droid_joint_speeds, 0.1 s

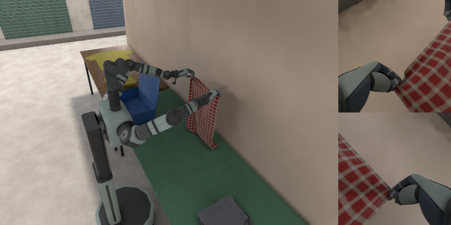R joints 136 31 40 93 1 36 -47, 707 -151 549, 83 14 -54, 53 10 84, 0, tips 13 44 101, 14 49 106, 2 45 104, -10 41 102. L joints 136 33 31 89 -17 21 -51, 706 153 546, 78 -31 -54, -50 20 -84, 0, tips 11 -44 101, 18 -45 105, 2 -47 105, -11 -41 102. Torso joints 838. Base. Camera -157 -1123 1330, 37 71 -59, 89 -45 2

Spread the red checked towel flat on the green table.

[0.07, 0.12, -0.08, 0.33, -0.04, 0.08, -0.05, 1.00, 0.000, 0.000, 0.000, 0.000, 0.000, 0.000, 0.000, 0.000, 0.000, 0.000, 0.000, 0.000, 0.08, 0.16, -0.13, 0.39, -0.13, 0.11, -0.19, 1.00, 0.000, 0.000, 0.000, 0.000, 0.000, 0.000, 0.000, 0.000, 0.000, 0.000, 0.000, 0.000, -0.001, 0.000, 0.000, 0.00]
